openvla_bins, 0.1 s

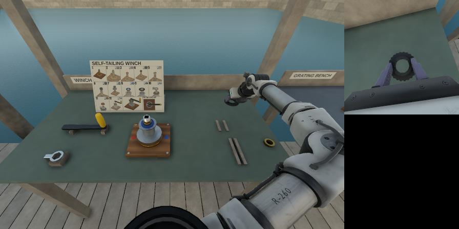R 339 -84 776, -2 21 98, 100 -3 3, 50. Base. Camera 571, 0 -74 -68

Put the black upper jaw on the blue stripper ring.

108 127 118 128 116 116 93 128 128 128
